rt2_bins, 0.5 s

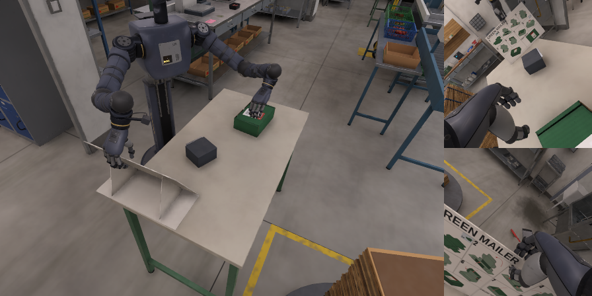R 627 -478 1052, -11 22 -97, 43 -87 -24, 27, tips 15 27 124, 21 69 125, 4 70 125, -12 70 122, -28 72 109. L 600 209 982, 0 0 -100, -27 96 0, 50, tips 15 -14 124, 21 -80 126, 4 -80 126, -12 -80 122, -28 -82 109. Base. Camera 1333 -628 1721, -56 48 -68, 62 79 4

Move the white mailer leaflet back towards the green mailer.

0 128 129 127 128 128 128 193 128 126 129 128 125 129 128 124 128 128 124 128 128 124 128 128 128 128 128 128 128 121 128 128 128 128 128 128 128 128 128 128 128 128 128 128 128 128 128 128
